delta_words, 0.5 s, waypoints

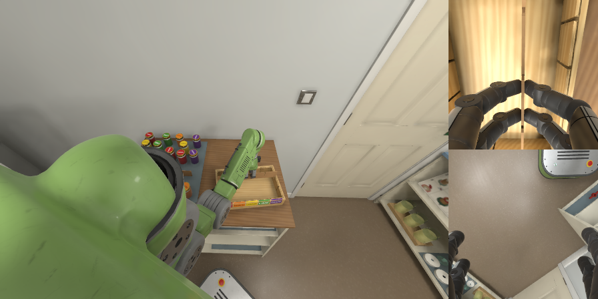R 507 601 -70, 0 100 0, -74 0 67, 126, tips 18 -74 147, 18 74 147, -18 74 147, -18 -74 147. L 121 704 478, 2 100 0, -7 0 100, 0, tips 18 5 146, 18 -7 146, -18 -7 146, -18 6 145. Base. Head 42 47. Camera 1666, 0 73 68, 100 0 0

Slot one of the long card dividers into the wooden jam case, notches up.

R right 0 tipaway 0 L left 2 down 6 tipleft 1t500480488i500529482m500529482r500472482 B500500500 E499500
